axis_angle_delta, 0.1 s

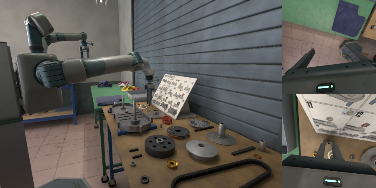R 798 -133 847, 0 0 -100, -39 -92 0, 26. L 538 522 1185, 0 0 -100, 0 -100 0, 128. Base. Camera -85 -962 1188, 67 71 -21, 73 -69 -1

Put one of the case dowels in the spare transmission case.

right position: 0.0 0.1 -0.2
left position: 0.0 0.0 0.0; rotation: 0.97 -0.22 0.03 0.1
base: 0.0 0.0 0.0
